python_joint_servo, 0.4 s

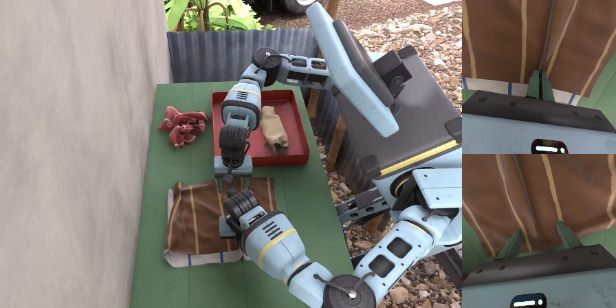R joints 133 13 -101 87 -81 78 -17, 534 -2 18, 1 6 -100, 100 -1 1, 70. L joints 126 45 -92 103 95 -82 -32, 525 186 16, 0 -14 -99, -100 0 0, 3. Torso joints 288. Base. Camera 583 736 974, -4 -68 -73, -100 6 0
right.servo_j([2.316, 0.221, -1.756, 1.510, -1.410, 1.365, -0.301])
right.gripper.move(0.070)
left.servo_j([2.196, 0.777, -1.606, 1.806, 1.660, -1.427, -0.551])
left.gripper.move(0.003)
torso.move(0.288)
base.move(0.000, 0.000, 0.000)

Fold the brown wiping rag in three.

right.servo_j([2.304, 0.220, -1.757, 1.505, -1.419, 1.359, -0.304])
left.servo_j([2.194, 0.776, -1.607, 1.804, 1.660, -1.426, -0.554])
left.gripper.move(0.000)
torso.move(0.287)
